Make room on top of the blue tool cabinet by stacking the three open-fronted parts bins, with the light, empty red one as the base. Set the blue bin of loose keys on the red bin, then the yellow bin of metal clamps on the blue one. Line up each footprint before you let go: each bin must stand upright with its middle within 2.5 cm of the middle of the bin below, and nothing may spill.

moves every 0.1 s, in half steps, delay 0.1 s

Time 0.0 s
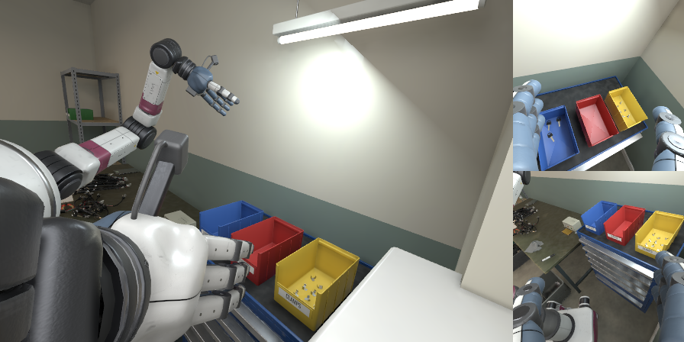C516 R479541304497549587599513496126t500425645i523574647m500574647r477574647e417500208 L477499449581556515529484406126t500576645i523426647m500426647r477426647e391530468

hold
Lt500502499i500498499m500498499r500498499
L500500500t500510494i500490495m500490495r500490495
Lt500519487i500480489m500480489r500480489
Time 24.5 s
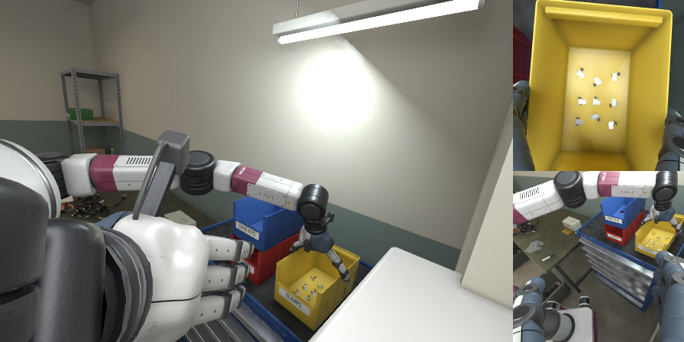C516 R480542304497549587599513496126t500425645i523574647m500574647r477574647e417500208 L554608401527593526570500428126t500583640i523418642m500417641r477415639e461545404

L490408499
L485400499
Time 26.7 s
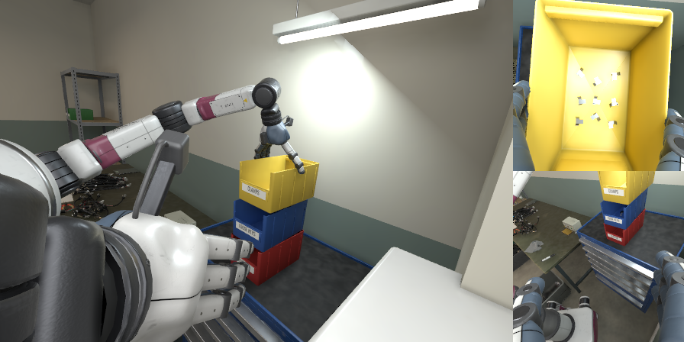C516 R480541304497549587599513496126t500425645i523574647m500574647r477574647e417500208 L520545438527593526569500428126t500583640i523419642m500417641r477416639e430515444

L491500508
hold
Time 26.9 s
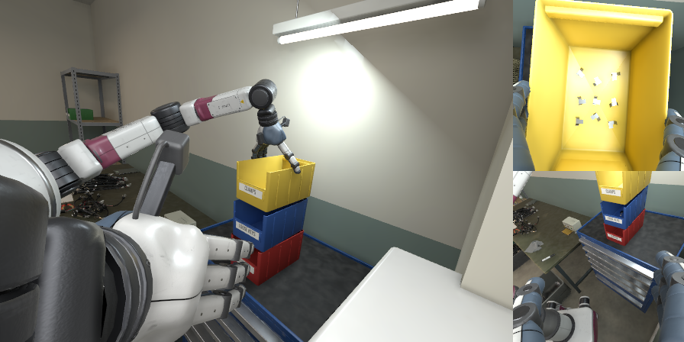C516 R480541304497549587599513496126t500425645i523574647m500574647r477574647e417500208 L518545439527593526569500428126t500583640i523419642m500417641r477416639e429515445

hold
hold
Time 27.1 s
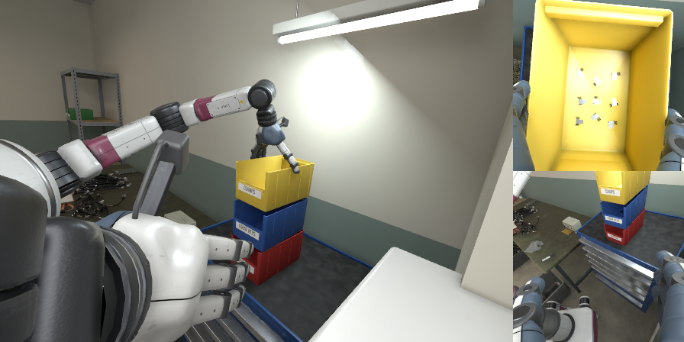C516 R480541304497549587599513496126t500425645i523574647m500574647r477574647e417500208 L518545439527593526569500428126t500583640i523419642m500418641r477416639e429515445

L498502499
L496508501500498500500
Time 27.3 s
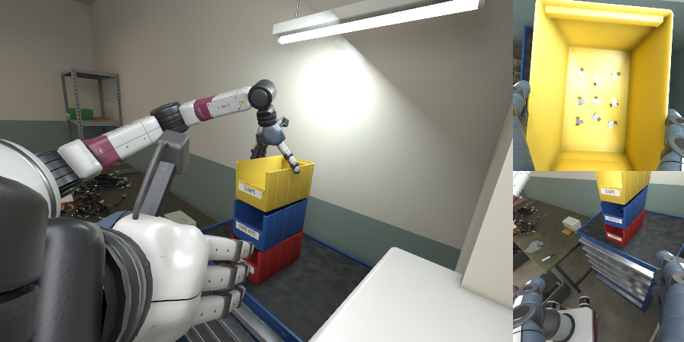C516 R480541304497549587599513496126t500425645i523574647m500574647r477574647e417500208 L518545439527593526569500428126t500583640i523419642m500418641r477416639e429515445

L497510501
L500508500
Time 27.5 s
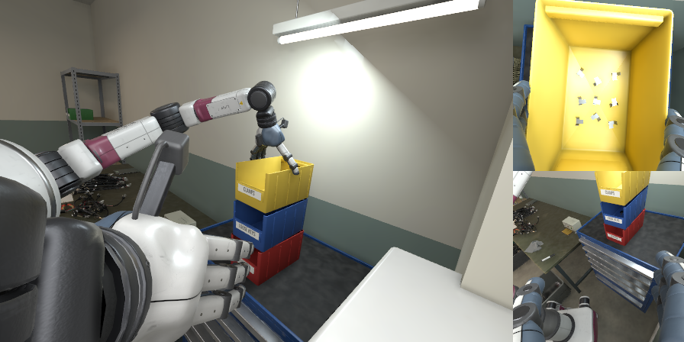C516 R480541304497549587599513496126t500425645i523574647m500574647r477574647e417500208 L518547439527593526570500428126t500583640i523419642m500418641r477416639e429516445

L500504500
L498504499t500468511i500523508m500524509r500507504
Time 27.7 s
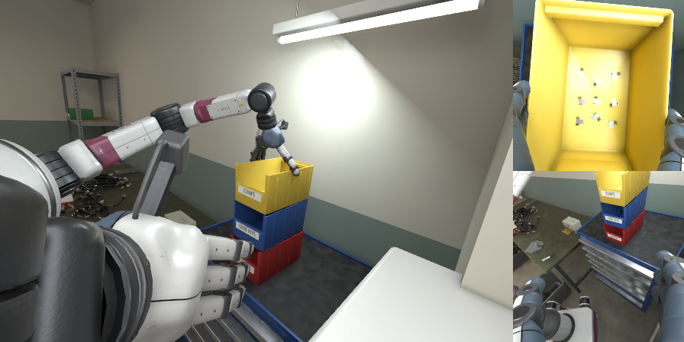C516 R480541304497549587599513496126t500425645i523574647m500574647r477574647e417500208 L518548439527593526570500428126t500583640i523419642m500418641r477416639e429516445

hold
hold
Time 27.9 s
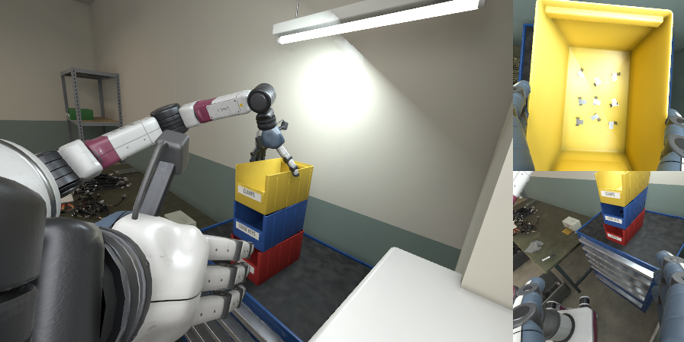C516 R479541304497549587599513496126t500425645i523574647m500574647r477574647e417500208 L518548439527593526570500428126t500584640i523419642m500418641r477415639e429516446

hold
L500498500
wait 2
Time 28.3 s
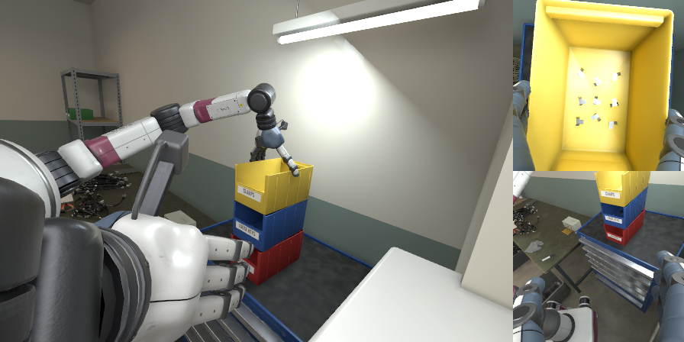C516 R479541304497549587599513496126t500425645i523574647m500574647r477574647e417500208 L518548439527593526570500428126t500584640i523419642m500417642r477415639e429516446

Lt500467511r500506503
L500500500t500472510i500519507m500520508r500505503
Lt500489505i500508503m500508504r500502501
Lt500501500i500499500m500499500r500499500
Lt500502499i500498499m500499499r500499499
Lt500502498i500497498m500498498r500497498
Lt500503497i500497497m500497497r500496497
